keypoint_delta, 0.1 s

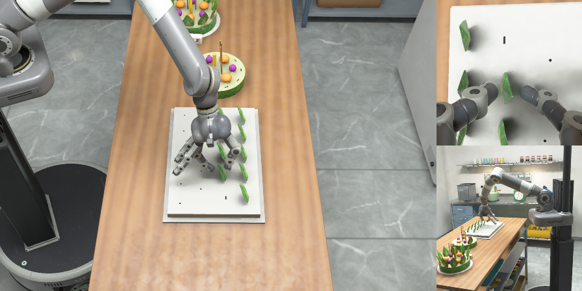R 18 1203 838, 18 93 -33, -98 18 0, 26, tips 0 -26 176, 30 122 159, 0 23 178, -30 125 157. Base. Camera 1293, 1 80 60, 100 -1 0

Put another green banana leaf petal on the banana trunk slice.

R501507500505499500497501500t500500500i500503497m500500500 B500500500
